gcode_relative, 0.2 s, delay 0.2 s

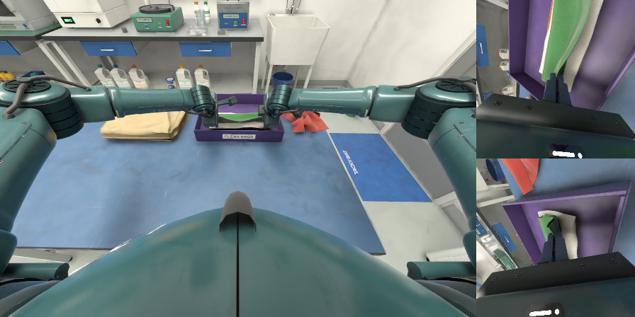R 648 -113 63, 64 5 -77, -77 -1 -64, 3. L 647 90 65, 64 -6 -76, -77 0 -64, 3. Base. Head 0 52. Camera 105 0 470, 62 0 -78, 0 -100 0

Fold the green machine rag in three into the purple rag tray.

T1 G91 G1 X-2.8 Y0.1 Z0.2 A0.0 B1.0 C0.0 S4.2
T2 G91 G1 X-2.8 Y0.0 Z0.2 A0.0 B1.0 C0.0 S4.5
